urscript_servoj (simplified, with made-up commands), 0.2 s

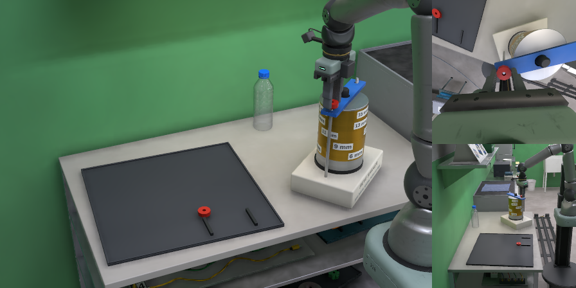R joints 54 5 -36 117 3 59 -30, 49 -393 1018, 0 0 -100, -88 -47 0, 32. Torso joints 466. Camera 820 860 1761, -30 -81 -51, -93 36 -2
servoj([0.9445, 0.0861, -0.6356, 2.0377, 0.0601, 1.0316, -0.5252])
rq_move(181)
set_torso([0.466])

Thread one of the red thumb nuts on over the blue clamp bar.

servoj([0.9128, 0.0909, -0.6688, 2.0407, 0.0640, 1.0269, -0.0752])
rq_move(190)
